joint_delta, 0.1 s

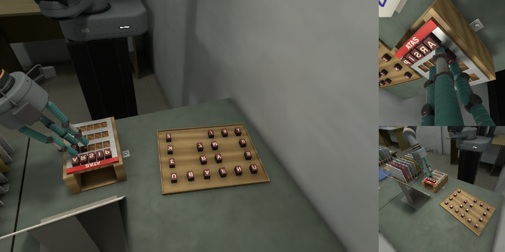R joints 28 -8 44 100 14 58 -56, 566 -91 109, 0 39 -92, -2 -92 -39, 26. Torso joints 764. Camera 1000 28 562, -65 27 -71, 34 94 5

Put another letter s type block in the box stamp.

R500500504501504494499496
